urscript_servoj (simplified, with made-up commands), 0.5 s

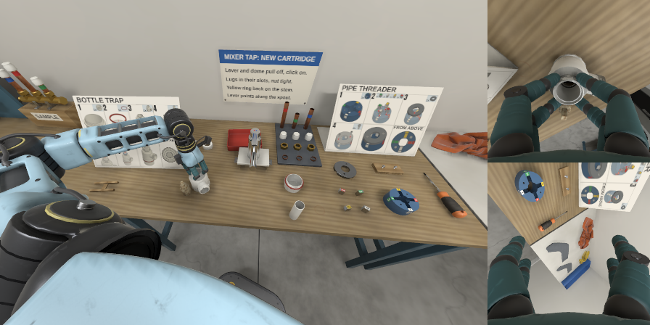R joints 50 67 -20 116 52 -96 21, 535 -397 1191, 67 -23 -71, 74 17 65, 112, tips 19 -66 131, 19 66 131, -19 66 131, -19 -66 131. L joints 31 82 -41 121 -101 85 -74, 380 351 937, 0 0 -100, -33 -94 0, 19, tips 20 17 130, 19 -19 130, -19 -17 130, -19 16 130. Torso joints 739. Base. Head 25 50. Camera 123 33 1434, 58 27 -77, 42 -91 0
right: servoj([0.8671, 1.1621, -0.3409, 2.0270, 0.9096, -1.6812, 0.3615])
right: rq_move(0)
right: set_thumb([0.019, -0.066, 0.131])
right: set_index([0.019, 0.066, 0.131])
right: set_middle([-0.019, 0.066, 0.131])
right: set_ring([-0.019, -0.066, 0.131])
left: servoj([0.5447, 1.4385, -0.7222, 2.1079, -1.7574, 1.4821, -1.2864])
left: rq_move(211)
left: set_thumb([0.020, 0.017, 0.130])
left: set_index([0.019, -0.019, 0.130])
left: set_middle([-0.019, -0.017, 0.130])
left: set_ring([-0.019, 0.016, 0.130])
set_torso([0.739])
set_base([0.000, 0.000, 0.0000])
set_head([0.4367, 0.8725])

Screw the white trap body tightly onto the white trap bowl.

right: servoj([0.8654, 1.1638, -0.3394, 2.0280, 0.9107, -1.6802, 0.3620])
left: servoj([0.6041, 1.4821, -0.6609, 2.1495, -1.6720, 1.5513, -1.2529])
left: rq_move(245)
left: set_thumb([0.018, -0.003, 0.121])
left: set_index([0.019, 0.014, 0.113])
left: set_middle([-0.019, 0.014, 0.112])
left: set_ring([-0.019, -0.013, 0.114])
set_base([0.000, 0.000, -0.0001])
set_head([0.4357, 0.8727])
